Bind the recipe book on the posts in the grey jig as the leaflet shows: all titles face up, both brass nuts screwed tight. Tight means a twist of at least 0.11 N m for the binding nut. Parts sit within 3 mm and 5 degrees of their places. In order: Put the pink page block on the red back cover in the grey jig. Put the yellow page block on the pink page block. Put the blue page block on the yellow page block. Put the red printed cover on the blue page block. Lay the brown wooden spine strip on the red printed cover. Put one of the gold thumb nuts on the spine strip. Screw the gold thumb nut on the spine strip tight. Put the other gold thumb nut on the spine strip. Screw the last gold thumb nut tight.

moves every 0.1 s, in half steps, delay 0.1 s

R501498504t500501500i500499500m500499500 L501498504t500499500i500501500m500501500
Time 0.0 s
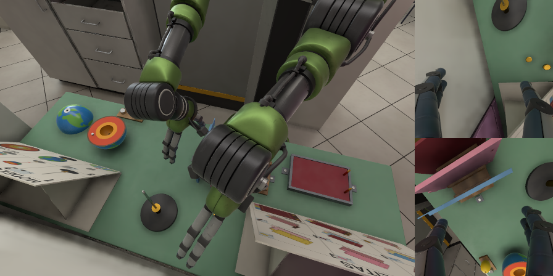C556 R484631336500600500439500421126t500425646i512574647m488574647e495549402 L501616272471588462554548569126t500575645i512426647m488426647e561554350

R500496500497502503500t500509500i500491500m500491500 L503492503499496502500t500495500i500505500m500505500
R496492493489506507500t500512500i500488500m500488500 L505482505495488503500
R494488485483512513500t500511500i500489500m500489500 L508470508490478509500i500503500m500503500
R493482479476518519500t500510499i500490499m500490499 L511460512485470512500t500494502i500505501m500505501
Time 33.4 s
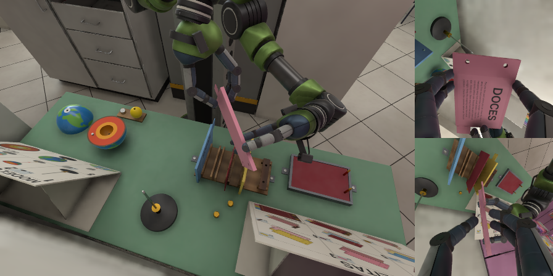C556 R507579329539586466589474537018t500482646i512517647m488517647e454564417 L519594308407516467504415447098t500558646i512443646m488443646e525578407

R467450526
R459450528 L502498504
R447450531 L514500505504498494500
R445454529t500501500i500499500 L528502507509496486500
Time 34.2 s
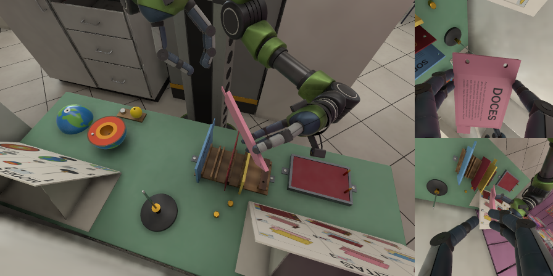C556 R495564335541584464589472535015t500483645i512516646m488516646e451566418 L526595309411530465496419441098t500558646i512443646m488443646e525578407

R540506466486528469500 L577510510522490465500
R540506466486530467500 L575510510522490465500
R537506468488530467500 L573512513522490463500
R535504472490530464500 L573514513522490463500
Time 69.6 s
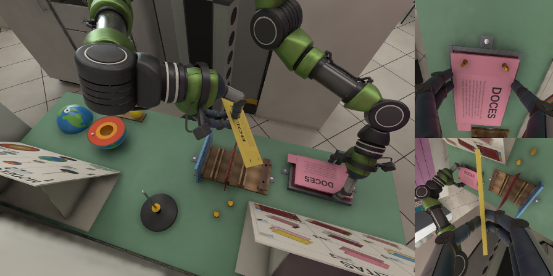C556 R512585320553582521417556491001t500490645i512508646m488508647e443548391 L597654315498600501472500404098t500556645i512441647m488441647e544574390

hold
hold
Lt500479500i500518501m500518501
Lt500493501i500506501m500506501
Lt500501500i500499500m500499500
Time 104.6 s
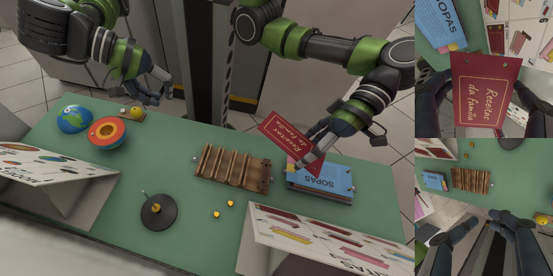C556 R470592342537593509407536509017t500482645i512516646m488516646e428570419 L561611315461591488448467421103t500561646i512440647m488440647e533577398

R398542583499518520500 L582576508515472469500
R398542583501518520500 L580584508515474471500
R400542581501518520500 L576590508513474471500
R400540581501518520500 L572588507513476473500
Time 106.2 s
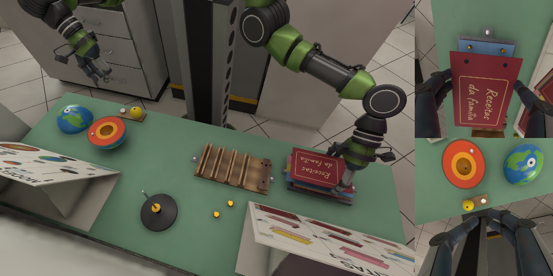C556 R413615387501600500410501544017t500482645i512516646m488516646e431577471 L593645317500600500473500404103t500561646i512440647m488440647e537576395

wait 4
R498500504
hold
hold
hold
L510502500500500502500
L522506497500498504500
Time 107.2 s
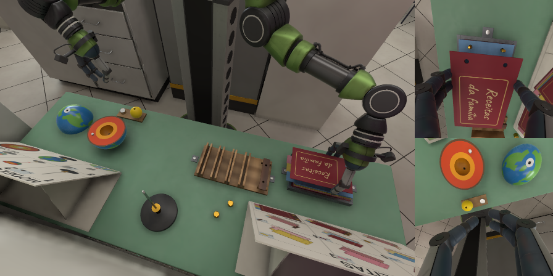C556 R412615387500600500410500544017t500482645i512516646m488516646e431577471 L593645317500600500473500404103t500561646i512440647m488440647e537576395

L528506495
L524506497500498504500
L514506499
L506506502
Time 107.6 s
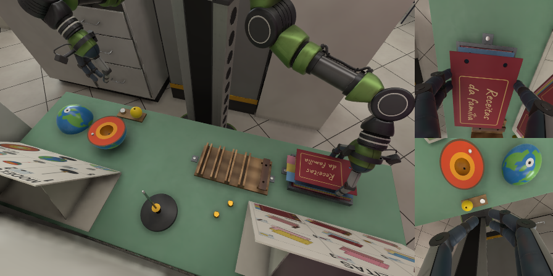C556 R412615387500600500410500544017t500482645i512516646m488516646e431577472 L596646316498600500474499404103t500561646i512440647m488440647e541575392

L502506502
L500504502
L498506502
L498508502
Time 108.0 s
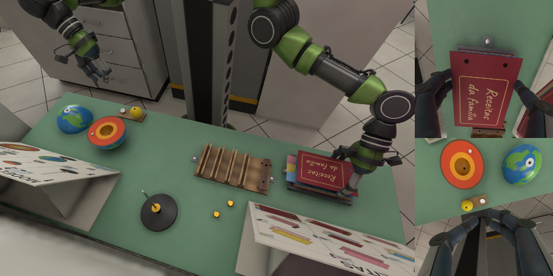C556 R412615387500600500410500544017t500482645i512516646m488516646e431577472 L598648316497600500474499403103t500561646i512440647m488440647e542575391

L500514502
L500518502
L500516502
L498510502
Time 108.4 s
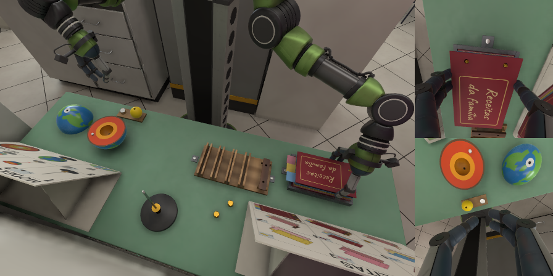C556 R412615387500600500410500544017t500482645i512516646m488516646e431577472 L598650316497600500474499403103t500561646i512440647m488440647e543575390

hold
hold
hold
hold
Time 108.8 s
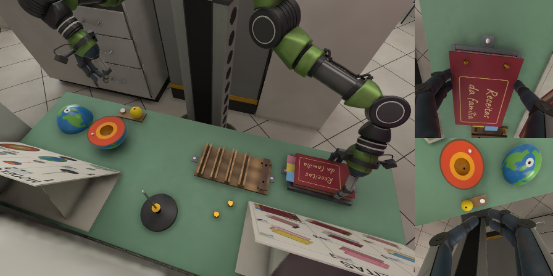C556 R412615387500600500410500544017t500482645i512516646m488516646e431577472 L597652316497600500474499403103t500561646i512441647m488440647e543574390

hold
Lt500480501i500516501m500516501
Lt500493501i500505501m500505501
Lt500501500i500499500m500499500
Lt500502500i500498500m500498500
Lt500503500i500497500m500497500
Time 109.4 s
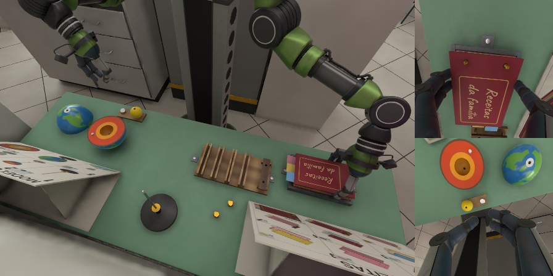C556 R412615387500600500410500544017t500482645i512516646m488516646e431577472 L597652316497600500474499403107t500562645i512439647m488438647e543574390

Lt500504500i500496500m500496500
Lt500508500i500492500m500493500
Lt500506500i500494500
Li500496500
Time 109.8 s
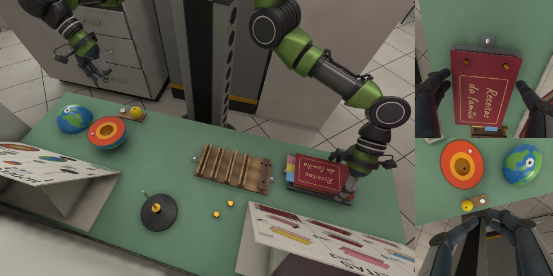C556 R412615387500600500410500544017t500482645i512516646m488516646e431577471 L597652316497600500474499403119t500569645i512432647m488432647e543574390

hold
L500496504
L498480504
L492462504
L464454506
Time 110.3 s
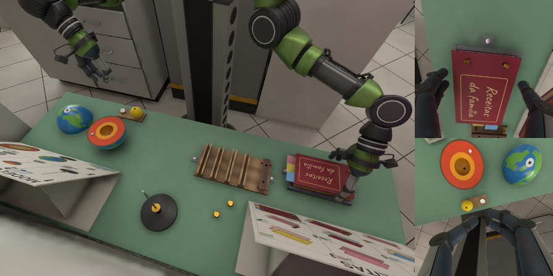C556 R412615387500600500410500544017t500482645i512516646m488516646e431577472 L597650316497600500474499403123t500571645i512430647m488430647e543575390

L432456507
L399472513500502498500
L383488514
L373502516
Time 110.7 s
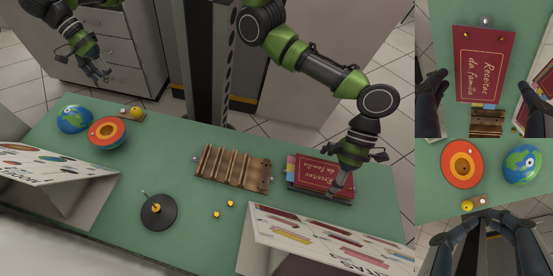C556 R412615387500600500410500544017t500482645i512516646m488516646e431577471 L585644317498600500474499404123t500571645i512430647m488430647e535577396

L371506514500500498500
L373508514
L375506514
L389506513
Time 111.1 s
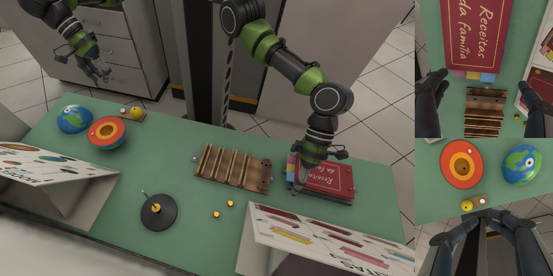C556 R412615387500600500410500544017t500482645i512516646m488516646e431577472 L565645319500600500473500404123t500571645i512430647m488430647e524578408

L404504513500502500500
L430504509
L452502506
hold
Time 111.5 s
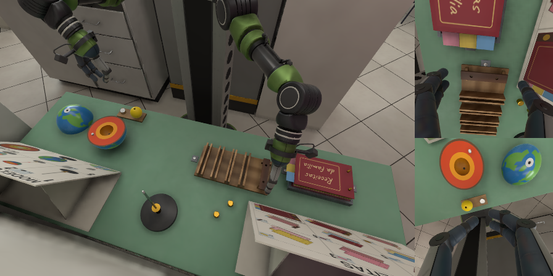C556 R412615387500600500410500544017t500482645i512516646m488516646e431577472 L547646321500600500473500404123t500571645i512430647m488430647e521578416

L490498500
hold
hold
L500500502
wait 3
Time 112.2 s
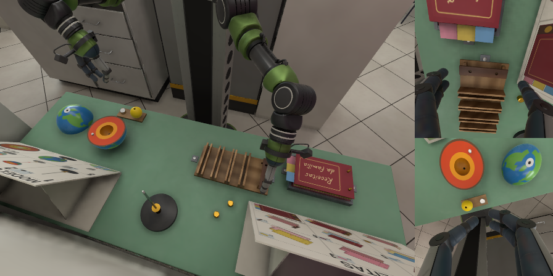C556 R412615387500600500410500544017t500482645i512516646m488516646e431577472 L544646321500600500473500404123t500571645i512430647m488430647e520578418

hold
hold
L502498500
hold
hold
L500500502
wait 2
L500510502
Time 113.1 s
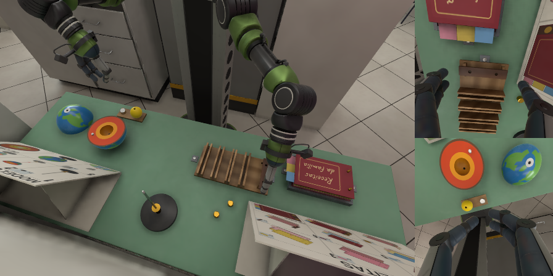C556 R412615387500600500410500544017t500482645i512516646m488516646e431577472 L544646321500600500473500404123t500571645i512430647m488430647e520578417

L502522504
L502538504
L504548504
L502542502
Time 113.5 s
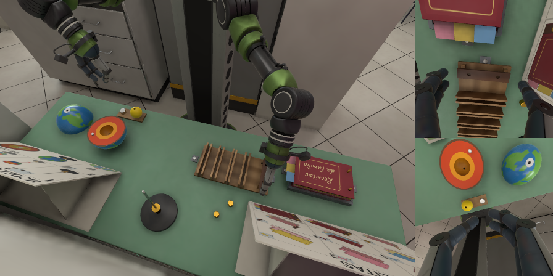C556 R412615387500600500410500544017t500482645i512516646m488516646e431577472 L545651321500600500473500404123t500571645i512430647m488430647e521578417

L502528502
hold
hold
hold
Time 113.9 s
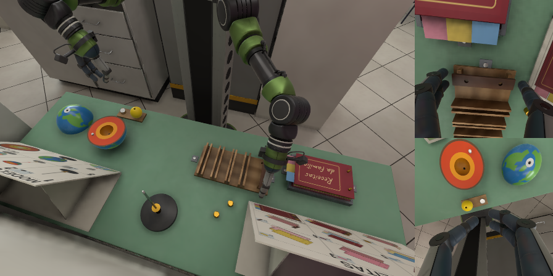C556 R412615387500600500410500544017t500482645i512516646m488516646e431577471 L545656321500600500473500404123t500571645i512430647m488430647e521578416

Lt500496500i500504500m500504500
Lt500495500i500505500m500505500
L500500502t500495500i500505500m500505500
Lt500495500i500505500m500505500
Lt500495500i500505500m500505500
Lt500495500i500505500m500505500
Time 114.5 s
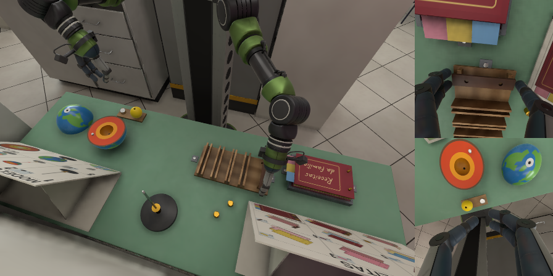C556 R412615387500600500410500544017t500482645i512516646m488516646e431577472 L545656321500600500473500404113t500566646i512435647m488435647e521578416

Lt500500499i500505500m500505500
Lt500496501i500502501m500502501
Lt500490502i500505501m500505501
Lt500483503i500509502m500509502
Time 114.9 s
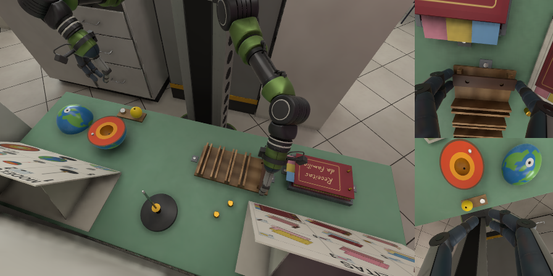C556 R412615387500600500410500544017t500482645i512516646m488516646e431577472 L545656321500600500473500404107t500564645i512440647m488440647e521578416

Li500511502m500511502
Li500512501m500513501
Lt500486501i500513501
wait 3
L500488502
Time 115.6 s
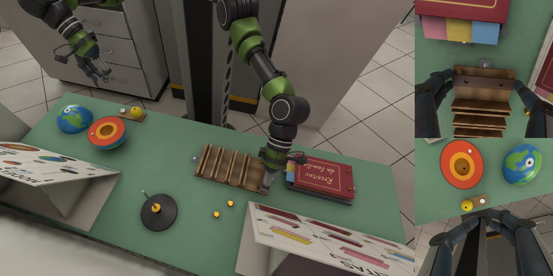C556 R412615387500600500410500544017t500482645i512516646m488516646e431577472 L545656321500600500473500404104t500561645i512439647m488439647e521578416

L504476502
L520448499
L544430498
L578440494
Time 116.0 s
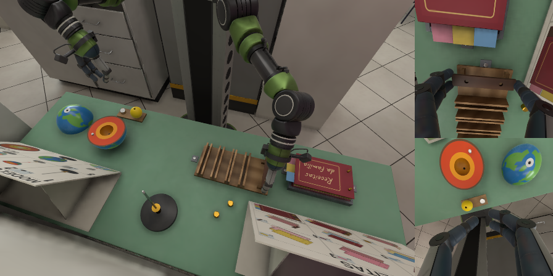C556 R412615387500600500410500544017t500482645i512516646m488516646e431577472 L547650321500600500473500404104t500561645i512439647m488439646e521578416

L606466491
L624488488
L631496486
L631498486
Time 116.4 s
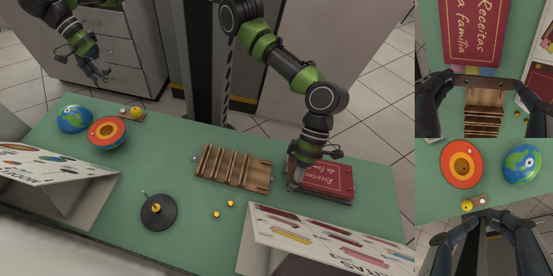C556 R412615387500600500410500544017t500482645i512516646m488516646e431577472 L565645319499600500473500404104t500561645i512439647m488439646e523578409

L630498488
L622498490500498498500
L610496493
L592496494
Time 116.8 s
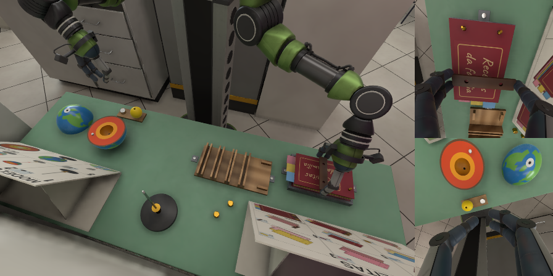C556 R412615387500600500410500544017t500482645i512516646m488516646e431577472 L588645316499600500473500404104t500561645i512439647m488439646e534577397

L574496494
L552498496
L534498498
L516496501
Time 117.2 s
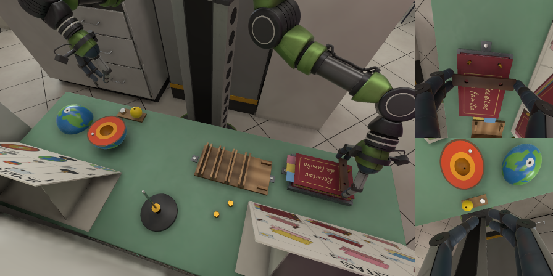C556 R412615387500600500410500544017t500482645i512516646m488516646e431577472 L600645315500600500473500404104t500561645i512439647m488439646e543575390

L506496502
hold
hold
hold
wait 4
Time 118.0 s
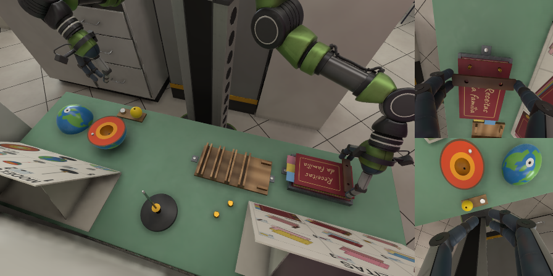C556 R412615387500600500410500544017t500482645i512516646m488516646e431577472 L602645315500600500473500404104t500561645i512439647m488439646e544574389

L498498504
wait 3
L510500500500500502500
L520504497500502504500
L526504495500502506500
L522504495
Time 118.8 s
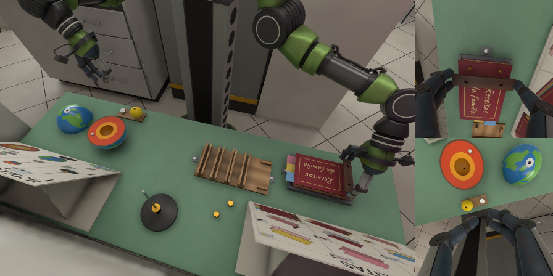C556 R412615387500600500410500544017t500482645i512516646m488516646e431577471 L602645315499600500473500404104t500561645i512439647m488439646e546573388

L514502497
L506504502
L500504502
L498506502
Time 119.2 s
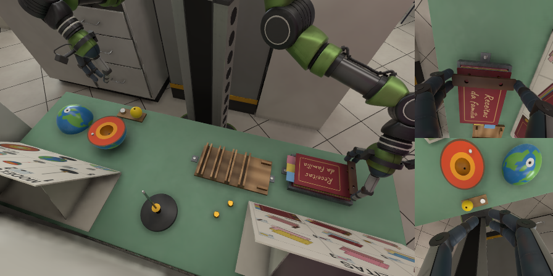C556 R413615387500600500410500544017t500482645i512516646m488516646e431577471 L606646313497600501472500404104t500561645i512439647m488439646e549572386

L498506502
L500508502
L500512502
L500514502
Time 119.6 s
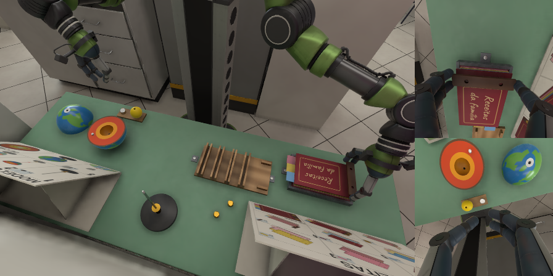C556 R412615387500600500410500544017t500482645i512516646m488516646e431577472 L606648313497600501472500404104t500561645i512439647m488439646e550572385

L498512504
L498506504
hold
L498500502
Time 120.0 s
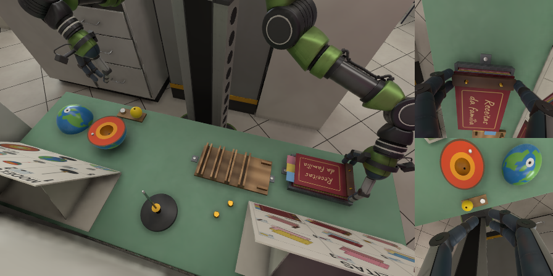C556 R412615387500600500410500544017t500482645i512516646m488516646e431577471 L606650313497600501472500404104t500561645i512439647m488439646e550571385

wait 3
Li500511502m500511502
Lt500490502i500508502m500508502
Lt500499503i500501502m500500502
Lt500508502i500496502m500493502
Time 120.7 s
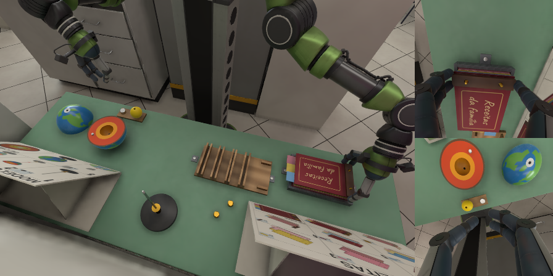C556 R412615387500600500410500544017t500482645i512516646m488516646e431577472 L606650313497600501472500404105t500561645i512439647m488439647e550571385

Lt500513500i500492501m500489500
Li500493500m500490499
Lt500507498i500491498m500494498
Lm500497499
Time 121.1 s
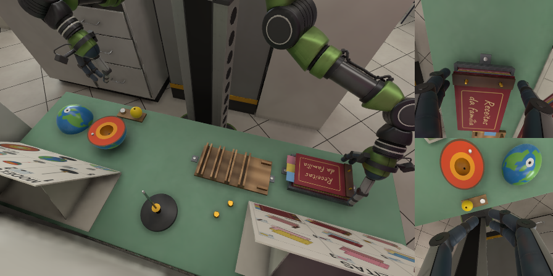C556 R412615387500600500410500544017t500482645i512516646m488516646e431577472 L606650313497600501472500404121t500571647i512433648m488430648e550571385

hold
L500496504t500496500i500504500m500504500
L500486504500502500500t500488500i500512500m500512500
L498474504500506500500t500488500i500512500m500512500
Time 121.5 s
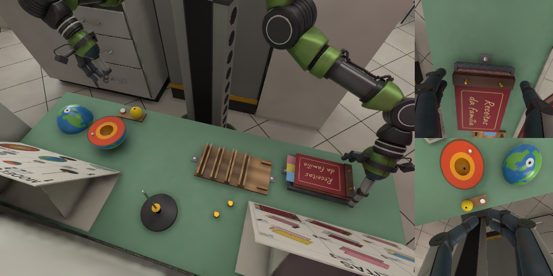C556 R412615387500600500410500544017t500482645i512516646m488516646e431577472 L606650313497600501472500404126t500574646i512427647m488427647e550571385

L498466502500518500500t500489500i500511500m500511500
L496462502500532500500t500489500i500511500m500511500
L492460500498542500500t500489500i500511500m500511500
L484462499498546500500t500489500i500511500m500511500
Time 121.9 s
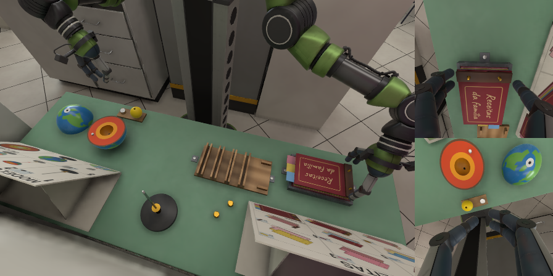C556 R412615387500600500410500544017t500482645i512516646m488516646e431577472 L606646314497600501466500406104t500561646i512440647m488440647e551571385

L476468499498546500500t500489500i500511499m500511499
L470474497498546498500t500489495i500511494m500511494
L466482498496546496500t500489491i500512490m500512490
L462490496496546496500t500487485i500513485m500513485
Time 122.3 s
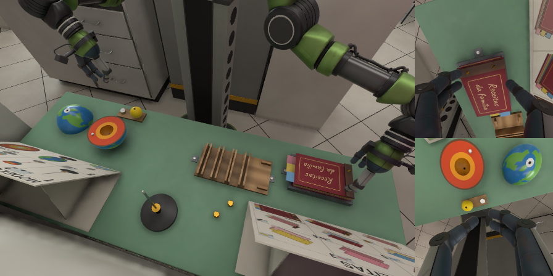C556 R412615387500600500410500544017t500482645i512516646m488516646e431577471 L603641313498600501442499419077t500548646i512454646m488454646e551571384

L462494496494544494500t500488488i500511489m500511489
L460496496494544492500t500489492i500510493m500511493
L460498498492544492500t500490497i500510498m500510498
L460498498492544490500t500491498i500506499m500506499
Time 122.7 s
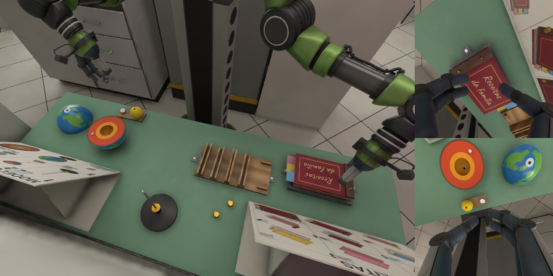C556 R412615387500600500410500544017t500482645i512516646m488516646e431577472 L596639312502600497419500441043t500531631i512471632m488471631e548572384

L462498498492544490500t500494499i500506499m500505499
L462498498491544488500t500498499i500502499m500502499
L462498498489542488500t500497498i500503499m500503499
L462498498489542486500t500499500i500501500m500501500
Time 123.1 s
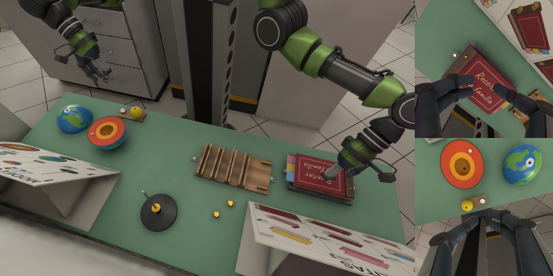C556 R412615387500600500410500544017t500482645i512516646m488516646e431577472 L589639311507599491407503465028t500523629i512478630m488477630e545573385

L462500500489542486500t500497499i500502500m500502500
L462498498491542486500t500497500
L462498498491542486500t500501501i500500501m500500501
L462498498491542486500
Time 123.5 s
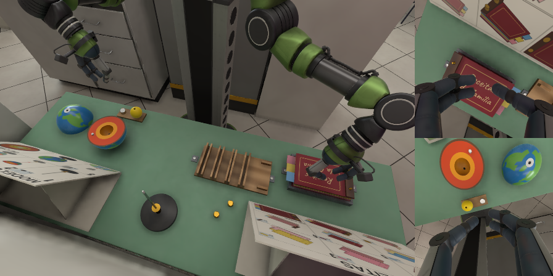C556 R412615387500600500410500544017t500482645i512516646m488516646e431577472 L583639310512598482401510489024t500520628i512480630m488479630e540575388

L462498498493544484500t500502501
L460500498493544484500
L460498498495544484500
L462500498497542486500
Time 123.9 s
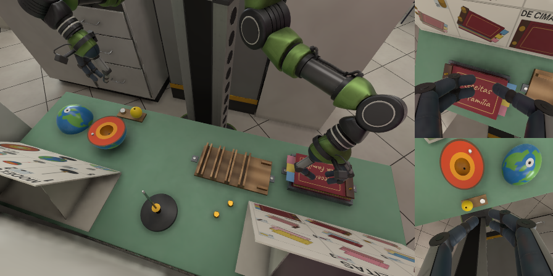C556 R412615387500600500410500544017t500482645i512516646m488516646e431577472 L576639308515596474403519515026t500522629i512479631m488479631e536576391

L462498498497542486500
L462498496499542486500
L460498496499544486500
L460498496499544486500
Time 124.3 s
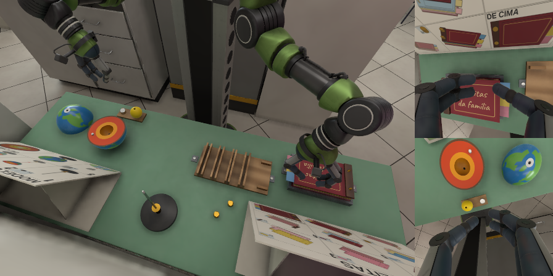C556 R412615387500600500410500544017t500482645i512516646m488516646e431577472 L569639307516594469412528539026t500522629i512479631m488479631e533576392

L460500498501544486500
L462498498501544486500
L462498496501544486500
L460498496501544486500
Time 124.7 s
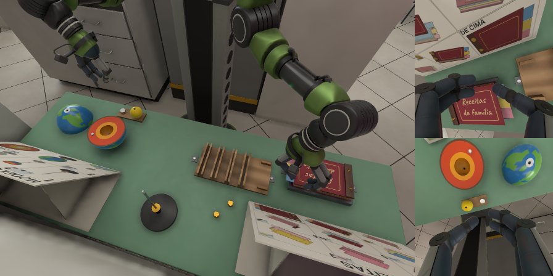C556 R412615387500600500410500544017t500482645i512516646m488516646e431577472 L562639306515592465429535561026t500522629i512479631m488479631e531577393

L460498496503542486500
L460498496503542486500
L462498496503544488500
L462500496503544488500
